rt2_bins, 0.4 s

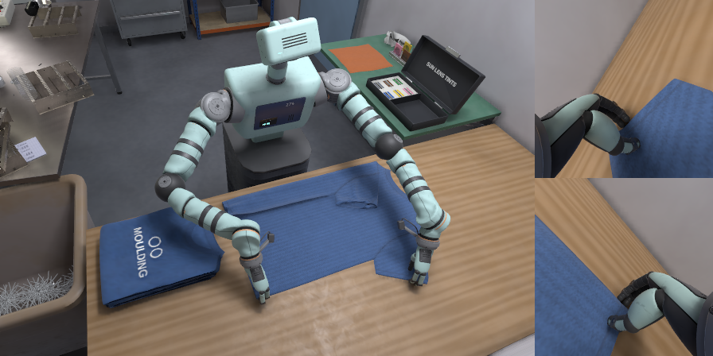R 640 -247 14, 0 0 -100, 100 0 0, 27, tips 12 19 105, 17 58 105, 3 59 105. L 746 221 13, 0 0 -100, -88 48 0, 29, tips 12 -19 105, 17 -61 105, 4 -60 105. Base. Camera 1007 -393 985, -61 25 -75, 34 94 3

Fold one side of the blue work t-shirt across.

0 124 128 128 128 128 128 219 128 132 128 128 123 128 128 123 128 124 130 128 128 128 128 206 128 124 128 128 132 128 128 133 128 128 128 128
